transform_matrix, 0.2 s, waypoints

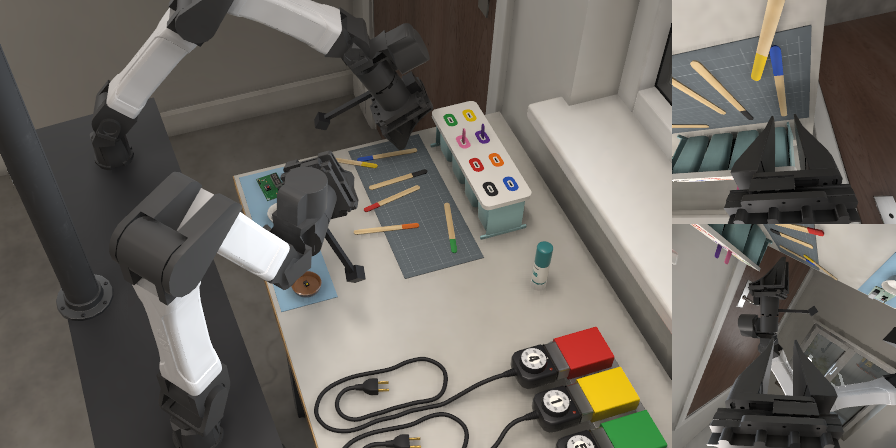R 385 -20 162, 52 84 -14, -80 43 -41, 27. L 554 157 34, 47 -8 -88, 16 99 -1, 27. Camera 79 -955 1171, 20 63 -75, 94 -35 -5
right matrix: 0.286 -0.804 0.522 0.385 -0.323 0.431 0.842 -0.020 -0.902 -0.410 -0.136 0.162; gripper: 0.027
left matrix: -0.869 0.158 0.470 0.554 0.134 0.987 -0.083 0.157 -0.477 -0.009 -0.879 0.034; gripper: 0.027

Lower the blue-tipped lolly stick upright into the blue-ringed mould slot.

right matrix: 0.286 -0.804 0.522 0.385 -0.323 0.432 0.842 -0.020 -0.902 -0.410 -0.136 0.162
left matrix: -0.866 0.162 0.473 0.553 0.138 0.987 -0.086 0.157 -0.481 -0.009 -0.877 0.024; gripper: 0.023
